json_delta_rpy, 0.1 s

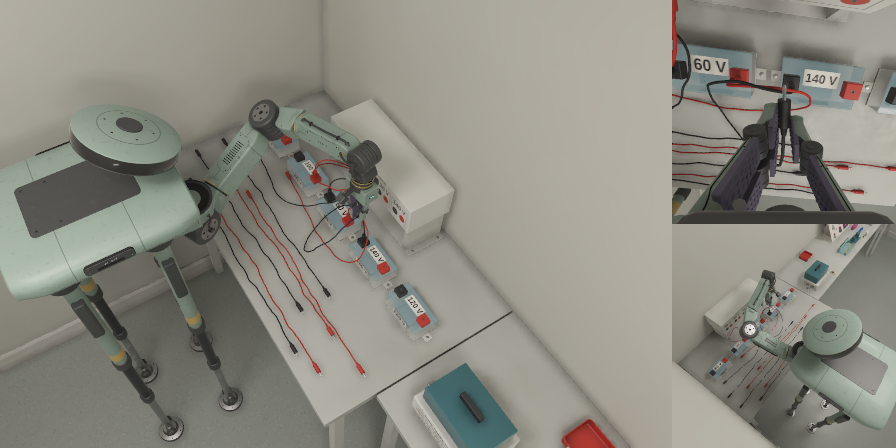R 648 -223 210, -2 0 -100, 12 -99 -1, 10. Base. Camera 52 -1091 1669, 29 49 -82, 86 -51 0

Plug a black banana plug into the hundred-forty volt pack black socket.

{"arm": {"position": {"x": 13.8, "y": -3.6, "z": -7.7}, "rotation": {"roll": 0.0, "pitch": -0.1, "yaw": -1.3}, "grip": 0.00}}
